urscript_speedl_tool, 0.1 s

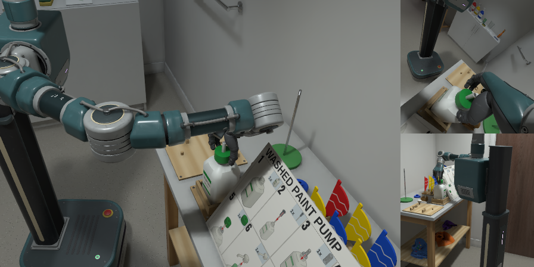R 84 636 689, -1 100 0, -53 0 85, 57, tips 15 11 124, 24 83 125, 6 83 126, -10 40 66, -21 39 59. Base. Camera 816, 2 64 77, 100 -4 0

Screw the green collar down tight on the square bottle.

speedl(in_tool([0.000, 0.000, 0.000, 0.00, 0.00, 0.00]), a=5)
rq_move(125)
set_thumb([0.000, 0.030, 0.000])
set_index([0.000, -0.030, 0.000])
set_middle([0.000, -0.020, 0.000])
set_ring([0.000, 0.000, 0.000])
set_little([0.000, 0.000, 0.000])
set_base([0.000, 0.000, 0.00])
